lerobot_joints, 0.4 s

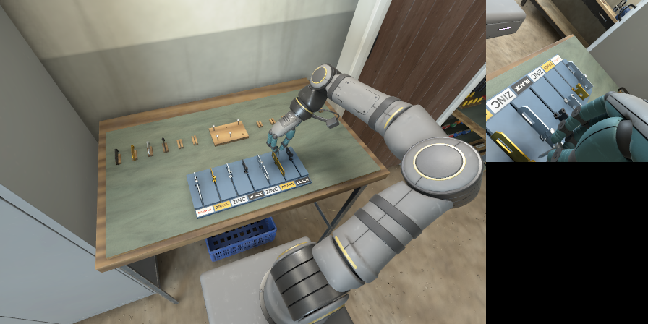R joints 86 53 80 96 -16 79 -94, 407 -111 103, 1 0 -100, -1 100 0, 2, tips 13 33 104, 20 50 105, 6 44 105. Torso joints 508. Base. Camera 10 134 623, 58 -20 -79, -32 -95 0
{"j1.pos": 85.6, "j2.pos": 53.3, "j3.pos": 80.5, "j4.pos": 96.0, "j5.pos": -15.9, "j6.pos": 78.9, "j7.pos": -94.5, "grip.pos": 2, "thumb_x.pos": 13.4, "thumb_y.pos": 32.5, "thumb_z.pos": 104.5, "index_x.pos": 20.5, "index_y.pos": 49.7, "index_z.pos": 105.0, "middle_x.pos": 5.5, "middle_y.pos": 44.5, "middle_z.pos": 105.2, "t1.pos": 507.9, "forward.pos": 0.0, "left.pos": 0.0, "turn_left.pos": 0.0}

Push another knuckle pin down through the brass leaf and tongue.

{"j1.pos": 84.1, "j2.pos": 56.4, "j3.pos": 78.7, "j4.pos": 93.4, "j5.pos": -15.5, "j6.pos": 80.5, "j7.pos": -95.6, "grip.pos": 0, "thumb_x.pos": 13.8, "thumb_y.pos": 33.6, "thumb_z.pos": 104.2, "index_x.pos": 20.2, "index_y.pos": 48.5, "index_z.pos": 104.6, "middle_x.pos": 5.1, "middle_y.pos": 44.9, "middle_z.pos": 105.1, "t1.pos": 507.8, "forward.pos": 0.0, "left.pos": 0.1, "turn_left.pos": 0.0}
